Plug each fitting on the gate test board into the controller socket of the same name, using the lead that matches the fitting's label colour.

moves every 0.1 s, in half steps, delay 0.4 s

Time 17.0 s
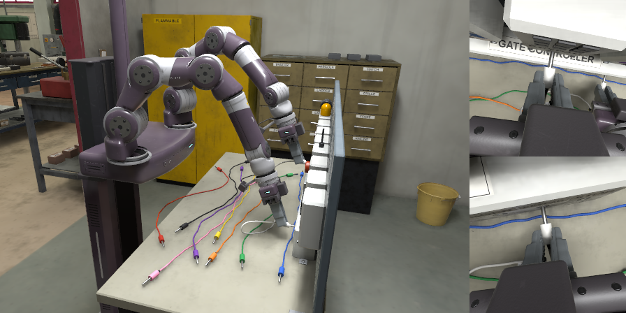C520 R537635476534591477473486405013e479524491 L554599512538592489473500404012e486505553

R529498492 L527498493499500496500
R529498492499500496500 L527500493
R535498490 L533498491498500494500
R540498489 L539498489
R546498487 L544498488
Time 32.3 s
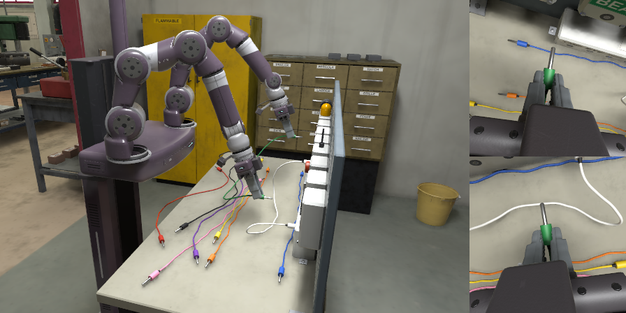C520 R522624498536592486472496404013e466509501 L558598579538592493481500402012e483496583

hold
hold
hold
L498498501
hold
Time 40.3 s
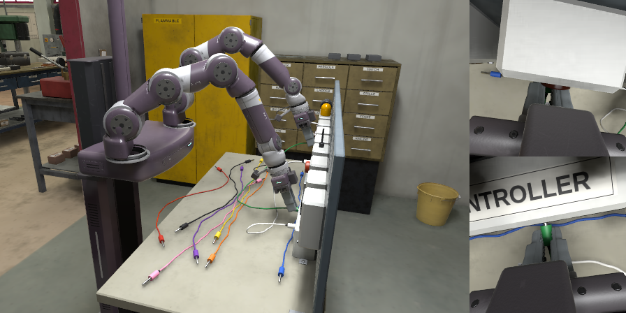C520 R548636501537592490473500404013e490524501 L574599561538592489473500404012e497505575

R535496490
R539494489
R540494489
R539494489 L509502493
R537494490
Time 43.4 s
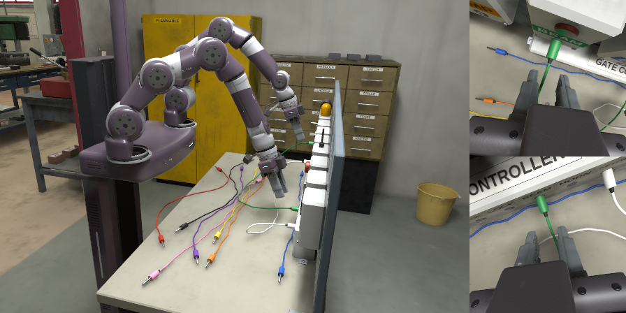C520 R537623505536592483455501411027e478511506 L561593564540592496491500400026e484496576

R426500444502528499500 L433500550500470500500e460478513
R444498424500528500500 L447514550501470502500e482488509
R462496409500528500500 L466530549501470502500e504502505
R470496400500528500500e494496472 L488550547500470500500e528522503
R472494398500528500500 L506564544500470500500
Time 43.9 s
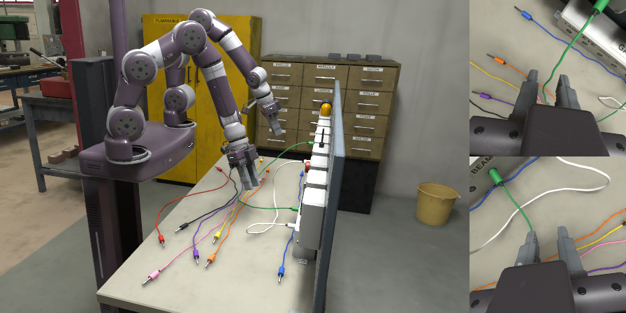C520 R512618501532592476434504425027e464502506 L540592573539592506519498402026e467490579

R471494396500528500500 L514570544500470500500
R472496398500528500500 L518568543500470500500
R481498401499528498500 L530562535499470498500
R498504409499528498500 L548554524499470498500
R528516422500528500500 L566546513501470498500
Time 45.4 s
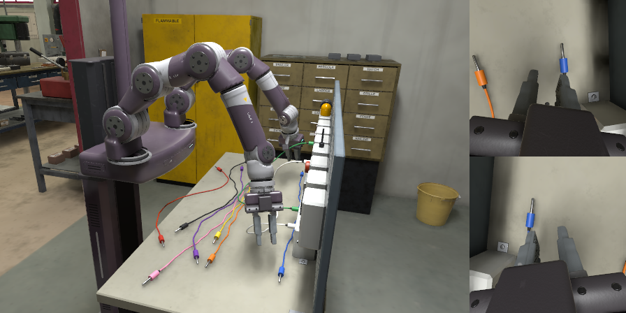C520 R523629438509592462400507494027e481517473 L566629593522592533587497450026e506524578

hold
hold
hold
L500498500
L501498502
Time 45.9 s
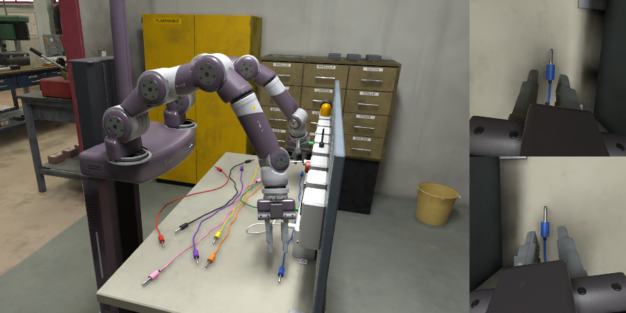C520 R528631435505592460400508505027e484522471 L571631593519592535592496462026e510529577

hold
hold
hold
R504510499501492498509 L504512499500500500504
R510524497500482494500 L508528498
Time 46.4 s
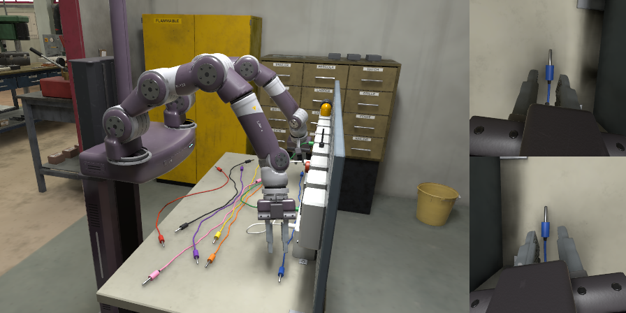C520 R528631435506592460400508505027e484522471 L572631593519592535592496461026e510529577

R513538496500480492500 L508542498499502498500
R514544498500480492500 L508550498
R508542500499486496500 L504544499
R502532501499494498500 L499530498
R498518501 L498516499
R494508502500502500486 L496510501500500500469
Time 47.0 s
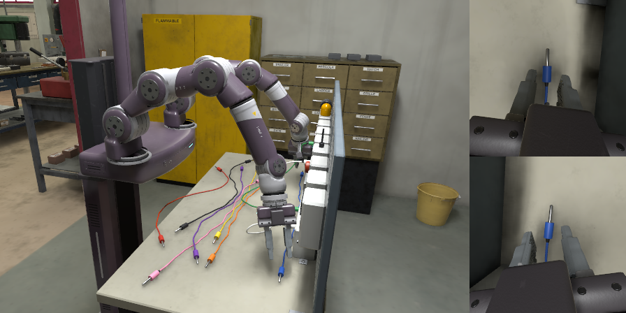C520 R530636435513592462401512495036e485525470 L573637593520592534592495460030e512534577

R487502504500508506500
R477502506500514515500
R473504507500518516500
R473502507500520516496
R481500507501524510500
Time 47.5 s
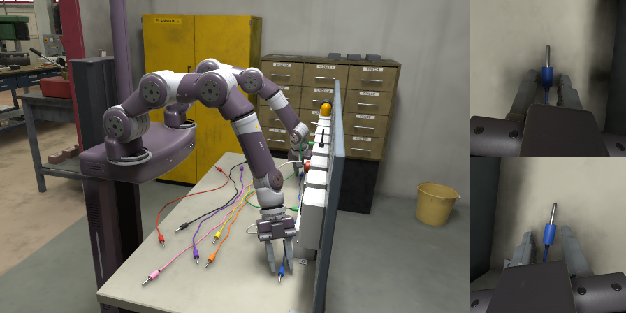C520 R531644435516591463401513489024e487532469 L574645592520592534592495460021e514541577

R489500505501528504500
R492500502501530502500
R494500502500528500500
R496500501500516500500
hold
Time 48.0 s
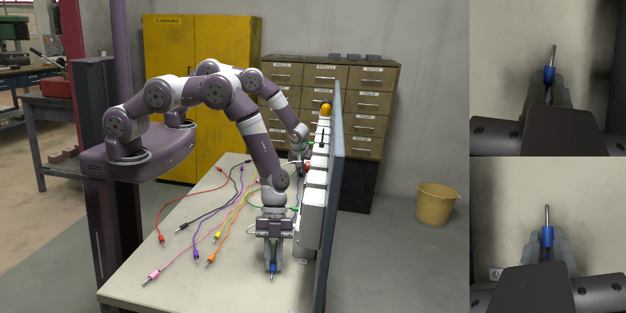C520 R526645437498592461400501507018e490533470 L574645592520592534592495460012e514541577

hold
R498500501499500498482
hold
hold
hold
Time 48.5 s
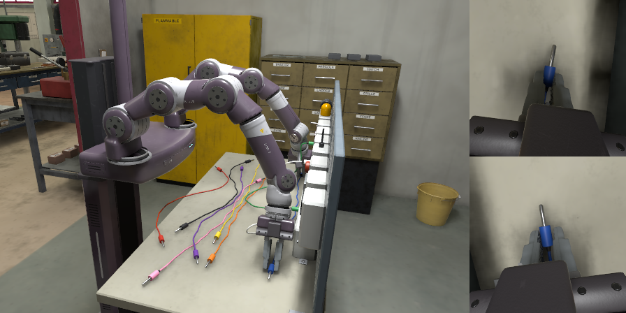C520 R525645437489592463403499526018e491535470 L574645592520592534592495460012e514541577

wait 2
R501496504 L497496497497508497500
R500490508 L492490494496518493500
R499480513500496500500 L487480491494522493500
R495472518500492500500 L480472487493520496500
R479470522499486498500 L465470493490520503500
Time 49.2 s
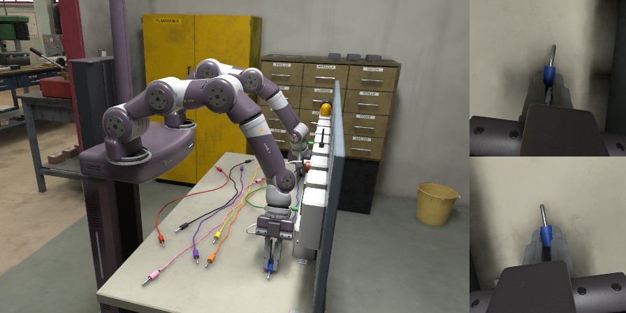C520 R525645437490592462403500526013e491535471 L574645592520592534592495460012e514541577

R461472523499482498500 L449470502490522509500
R444472522499482498500 L433468514487522514500
R431472521499482498500 L421470522487522520500
R427474520499482498500e463452508 L419472522483522519500e497466518
R430478517499482498500e462458506 L421474522478520517500
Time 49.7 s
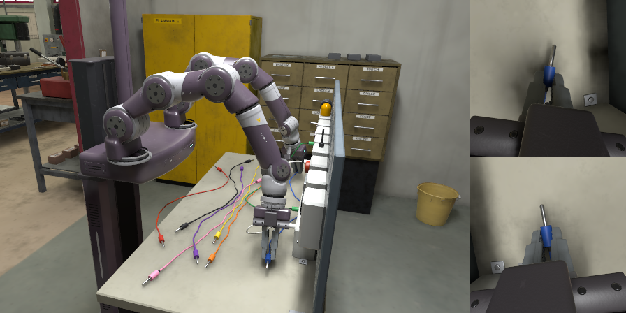C520 R522639442494592461402501518013e489529474 L568639590529593522581489443012e509531579

R432480517499482498500 L425474521476520504500
R433480519499484498500 L427476522479518493500
R428476518499484498500 L423474523484518488500
R424474519499482498500e417476517 L420474524491518482500e444494514
R427476520500480500500 L419476522497518480500
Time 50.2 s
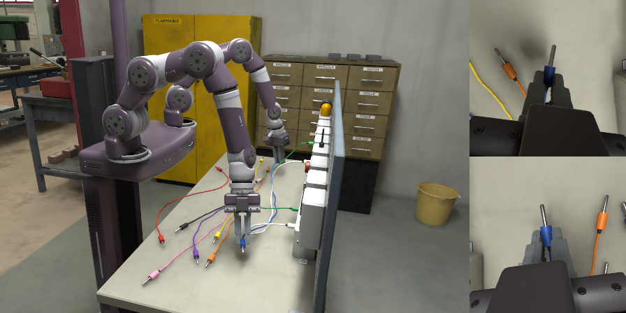C520 R504632447503592461400504500013e478515477 L548631596518598502570488429012e503515589

R434476523500480500500 L420478524501518481500
R450474530502482499500e461486509 L437484513500516485500e401512488
R479474543501482498500 L458490499499516488500e444508493
R507474554499480498500 L480496489497518488500e485498504
R530474564502480499500e475486536 L500502484495520491500e507502510
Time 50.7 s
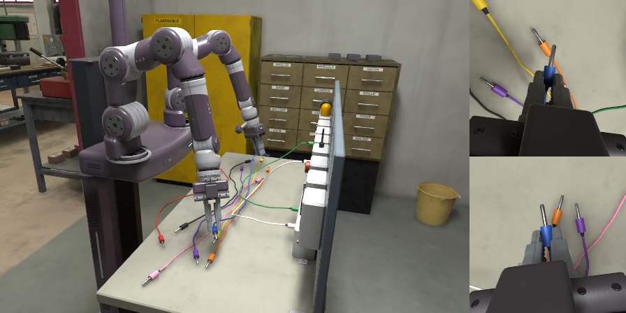C520 R485625453512592462402506482013e458507481 L527624602532594488554472421012e481508597

R542476569502480499500 L507506479495520491500e508508506
R545474573501480498500e499492519 L508504475493518491500e510510506
R544472571503480497500e498492517 L508502475493518491500e515508508
R545474573503480497500e494494514 L508504475493518491500e517510510
R545472573503480497500e494496514 L508504477493518491500e518510512
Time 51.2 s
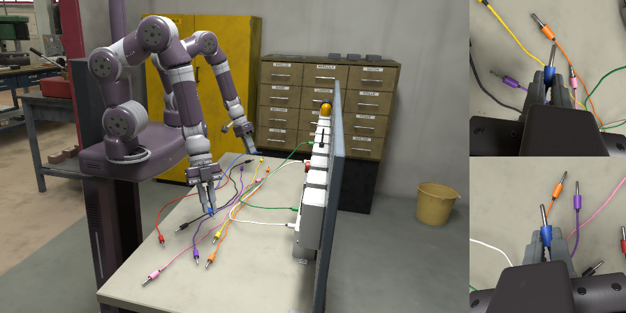C520 R483619467520592466407508465013e448501489 L520623601539590480537464414012e468509596

R545472573503480497500e493496512 L508504475493518491500e522508513
R545472573501480498500e494498510 L508504475492516492500e525508514
R543472573501478498500 L508504475492516492500e522512513
R543472571504478499500 L506504476492518494500
R544474571504480499500 L506504478493518496500
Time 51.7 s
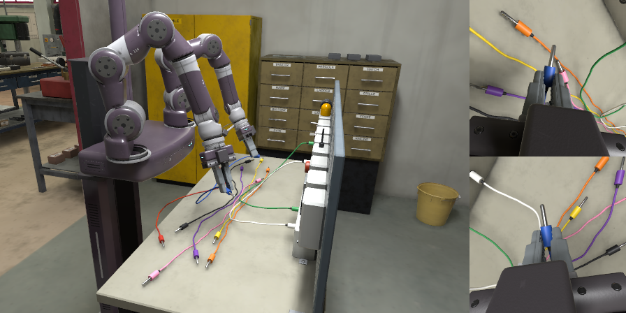C520 R494612485528591471414510449013e446498496 L522625595542585469520458412012e472512599

R544474571504480499500 L508504477491520498500
R543472571503480497500 L508502475492520500500
R543474571503480497500 L506502476492520500500
R540474570504480499500 L506502476492520500500
R542476563504480499500 L512502476492520502500
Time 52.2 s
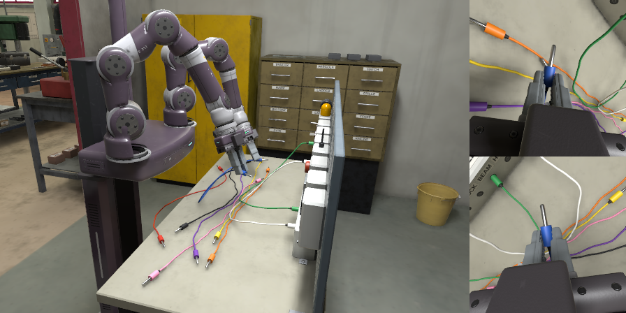C520 R506605504534591478426512434013e447497502 L524626588540580456503450413012e479515602

R549480551503480497500 L525502477492520502500
R560488535501480498500 L543504476492518500500
R567496519502480499500 L562504477494514500500
R572502507504480499500 L572502476496508501500
R575504502503480497500 L580500474
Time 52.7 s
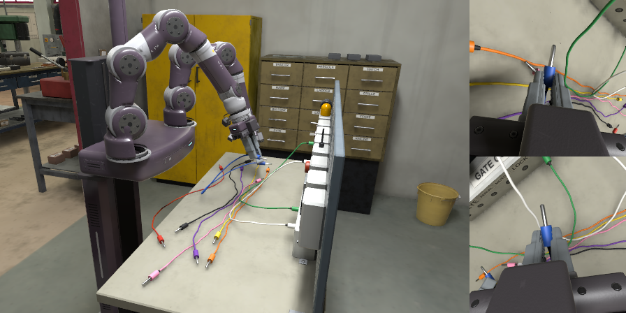C520 R519598525539591488441515420013e452496508 L528628581528576441486443419012e486519603

R572504499503480497500 L578500476499500498500
R566504498503480497500 L573500478
R553504498503480497500 L559500482
R535502499501480498500 L539498489
R518498497502484499500 L519496495
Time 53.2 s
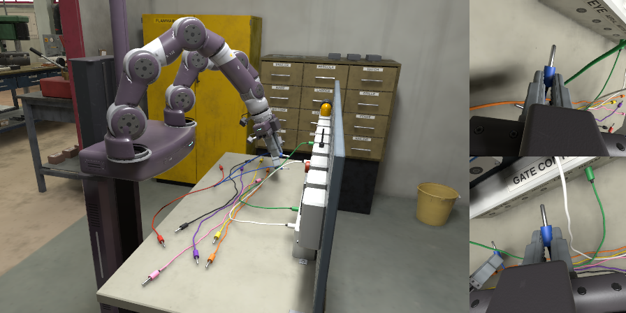C520 R537599529541591497456517412013e464500510 L545629575521574436479439423012e499526601

hold
hold
L498498499
hold
hold
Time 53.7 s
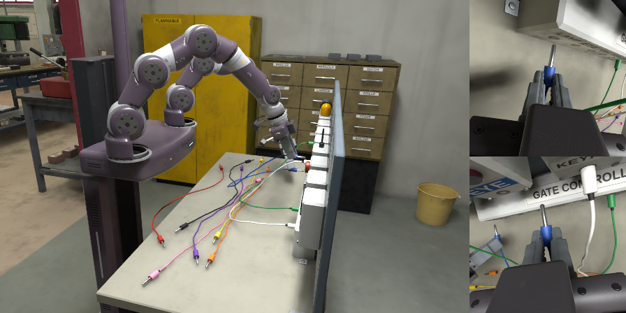C520 R550600529542590506473519406013e472505508 L559630571522573436478439424012e505531599

hold
L495496497
hold
hold
hold
R506496515 L494500477
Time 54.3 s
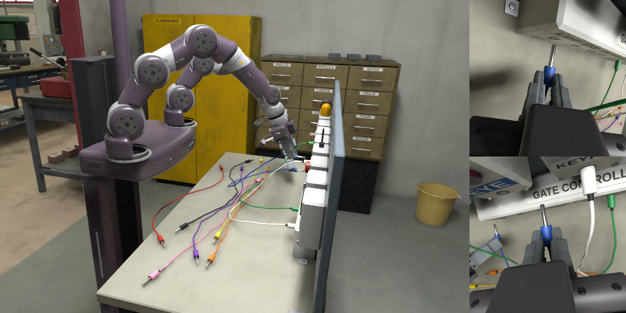C520 R550600529542590506473519406013e473505508 L559630571522573436479439423012e505531599

R513494534 L489506451499500498500
R517494539 L487514437
R517494539 L486518433
R520494528 L488518443
R521496515 L491514461
R516498504 L498508478
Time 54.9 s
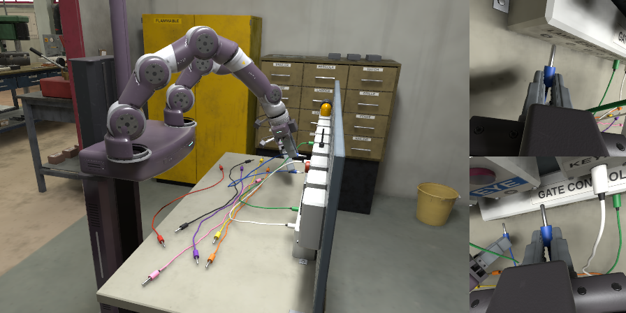C520 R552599533542591506473519406013e474506510 L558631566522573436478440423012e505531595

R510498497 L506500490
R509496495 L509496495
R507498496 L509496495
R507498496 L507498496
R509498495 L509498495
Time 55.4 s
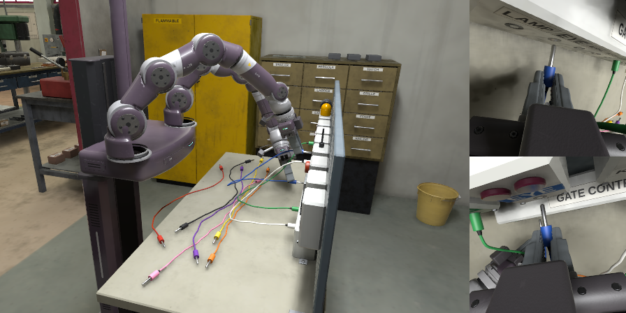C520 R558599539542591506473519406013e477511514 L556635553522573436478440423012e506534588

L507496496
hold
hold
hold
hold
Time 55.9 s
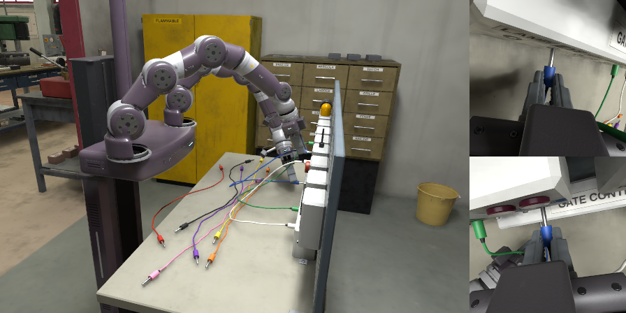C520 R561599538542590506473519406013e479512513 L558636553522573436479440423012e507535587

hold
hold
R495498497
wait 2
R503498497 L513498494
R509498495 L526498491499500498500
R511498495 L530496490
R513500494 L532496489499498496500
R515500494 L535496490498496494500
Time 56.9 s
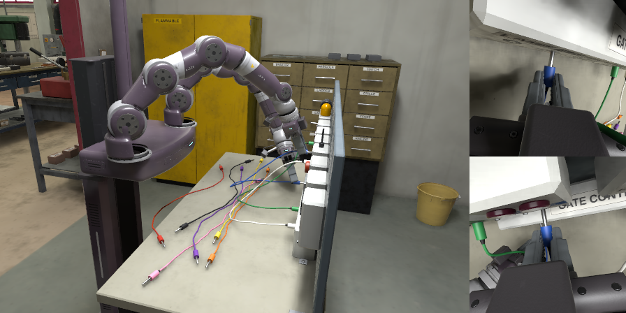C520 R561599538542590507473519406013e479512513 L559636553522574436479440423012e507535587

R517500493 L540494489
R521500492 L542496488
R521500492501500496500 L542496488500496492500
R521500492 L543496490
R520500490 L543494490
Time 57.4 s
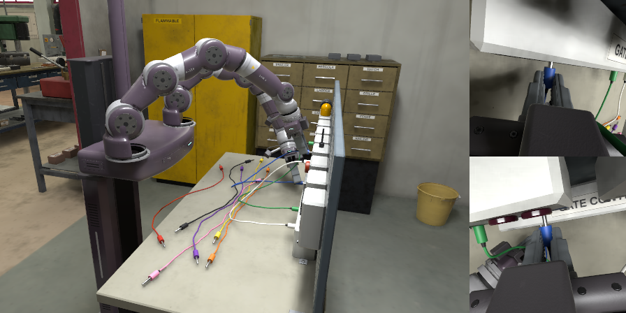C520 R562599538542591506473519406013e481515513 L562636552521574436479439424013e510537587

L543492492
R521502492499502496500
L543492492499494490500
hold
hold
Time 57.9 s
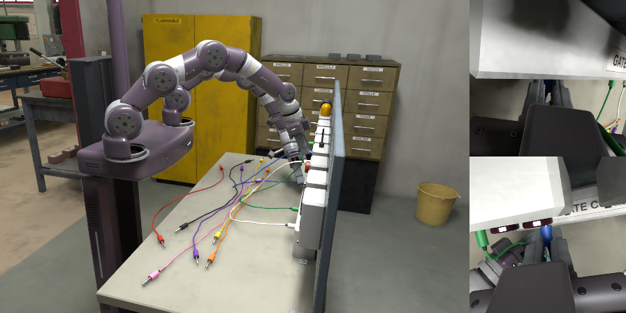C520 R564599537542591507474520406013e482516513 L565636550521574436479439423013e512539586

R526500491
R530500490498500494500
R534500488
R536500488
R536500488500502494500
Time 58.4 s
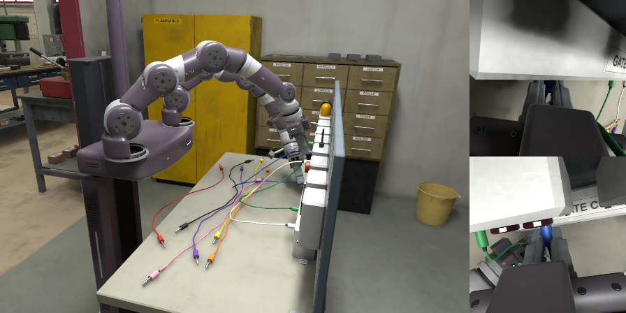C520 R564599537542591507473519406013e483516513 L565636550520574436479439423012e512540586

R536500488
R536500488
R534500488
R536500488
hold
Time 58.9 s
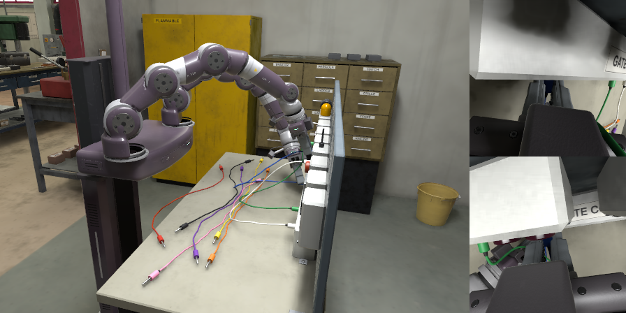C520 R566599537542591507474519405013e484518512 L565636550521574436479439423012e512540586

hold
hold
R511498495500502494500 L518494497500498492500
R494498500501502496500 L498496501500498494500
R488498501 L490496503499500496500
R488498501
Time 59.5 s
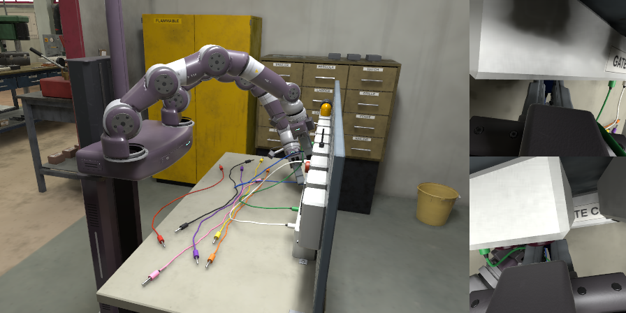C520 R567599537541591507474519405013e485519512 L565636550521574436479439423012e512540586

R495498497 L499496498
R503498495499500498514 L505496496499498496514
R501496496
R496498499 L502496499501500498500
L501498502
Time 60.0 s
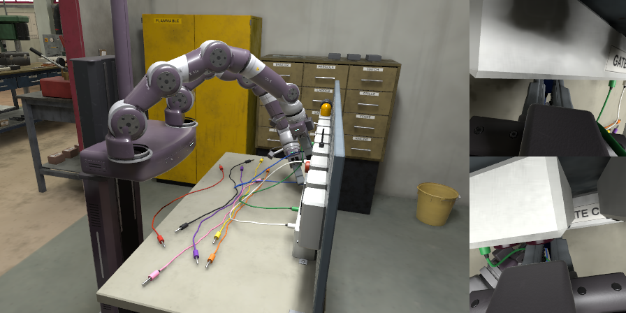C520 R567599537543590507474520406013e482515512 L565636550521574436479439423012e510537586

hold
hold
hold
hold
hold
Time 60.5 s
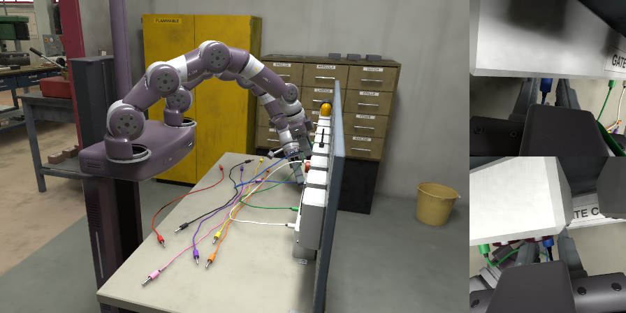C520 R566599536543590507474520406027e482516512 L565636550522573436478440423026e510538586

R496494499 L498498499502490499500
R491490498 L494496500506478498500
R487484497500502500500 L487496504508476498500
R481480499498504501500 L479496508508476498500
R469480502498508501500 L476496511508476500500
R459480503498510501500 L475496513509476502500
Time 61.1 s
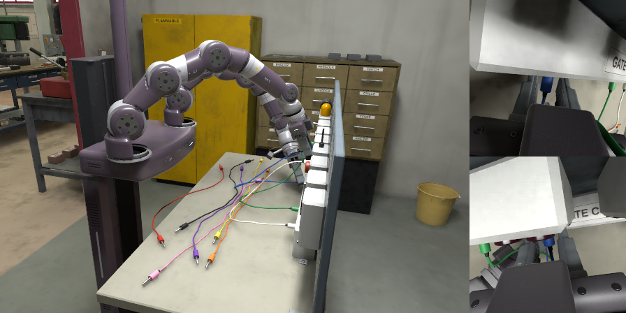C520 R566599537543590507474520406027e482515513 L565636551526574438482441421026e509537586

R447484502498510501500 L473496514511478503500
R439488504498512501500 L473496514512480505500
R435490504498512501500 L475496513510480508500
R433492504499510502500 L475494513509480510500
R432494502497510503500 L475494513508482512500
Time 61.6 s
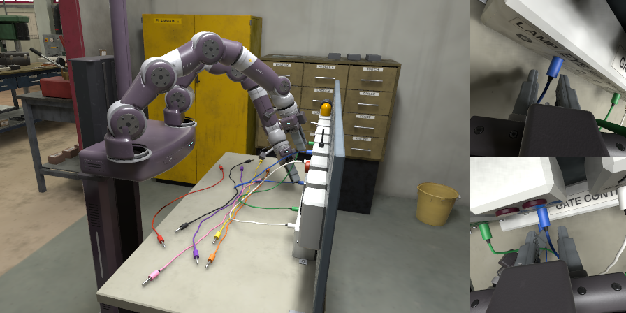C520 R560594537543590503469519407027e477510513 L560635553538578451500447415026e501531583

R431494498497512503500 L475496513508482512500
R431496492499512502500 L475496513508482514500
R434498487498510501500 L475494513507482519500
R433500483498510501500 L475494513508482523500
R437500482499512502500 L477496513510484522500
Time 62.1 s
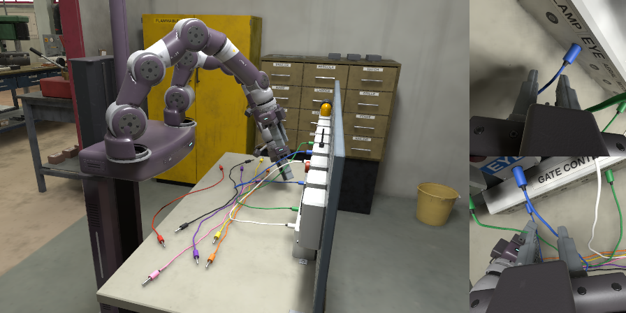C520 R541592538542591497458516411027e465501514 L553634558539586467522457413026e495525580

R450502483499510502500 L480496510510486520500
R462504483497506503500 L484496509509488518500
R469502484499506502500 L488496508509488516500
R470504483499506502500 L488496508510488514500
R474506482498506501500 L487496506511490509500
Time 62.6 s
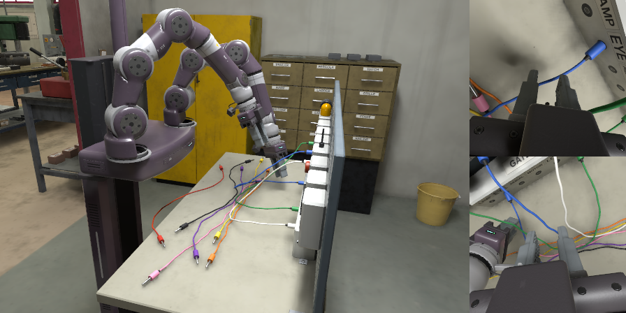C520 R523591535541591491449515415027e454495512 L546633562527594480543470415026e500516577

R480506481500506500500 L487498506510490508500
R480508479501504502500 L489496505512488505500
R481508478498504501500 L490496507514488505500
R481512476498506501500 L489498511515486502500
R482514472498506501500 L489498511514484498500
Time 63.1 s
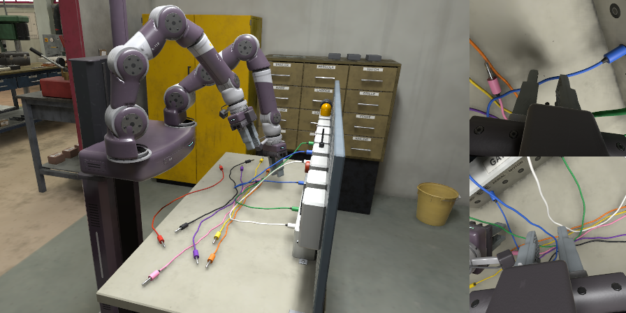C520 R516593530540591488444513418027e449493510 L543633564516598491555484418026e508511574

R481514468498506501500 L488498510515484494500
R478516465499508502500 L486496510514484490500
R476518459498508501500 L484496511511480487500
R473524454498510501500 L482498511508476483500
R470526450498510501500 L480498512506476484500
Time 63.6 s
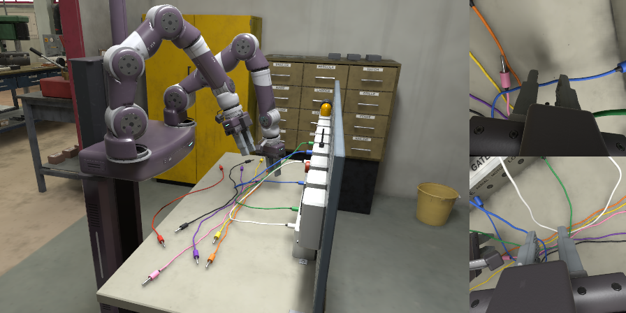C520 R511597524538591485440512421027e448493508 L540633566514599505565494424026e507510570

R469526446498510501500 L477498515504474484500
R471526446499512502500 L477498515505474488500
R469526446499512502500 L476498517506474492500
R471526446498510501500e505506488 L476498517507474494500
R472526445496510501500 L476498517507474494500
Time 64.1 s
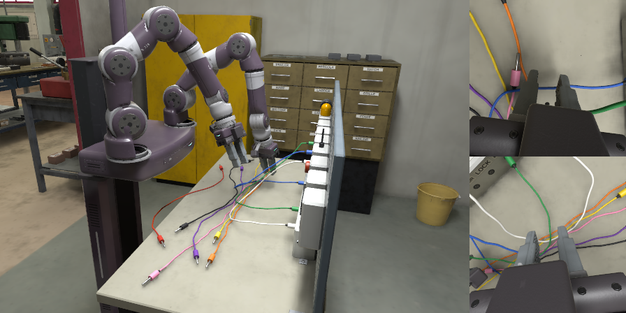C520 R504603511535591480434510426027e446494505 L535633570524596517578492438026e504510565

R474526445496512501500e511510487 L476498517507474494500
R477524446498512501500 L476498517505476496500
R476526444498510501500 L476498517501476498500
R476526444496510501500 L476498519499476498500
R474526445497510503500 L476496519499476498500
